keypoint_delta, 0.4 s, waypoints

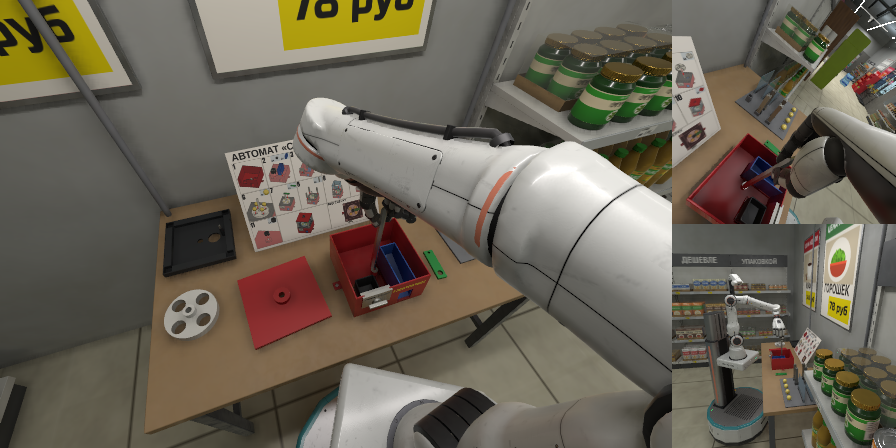R 107 478 419, 1 100 1, 91 -2 41, 0, tips 22 49 176, 24 78 178, 9 64 89, -15 61 79, -32 60 72. Base. Camera 722, 0 77 64, 100 0 0

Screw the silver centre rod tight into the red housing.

R500502499505501502497501499t502513496i502486495r500500500l501500500 B500500500
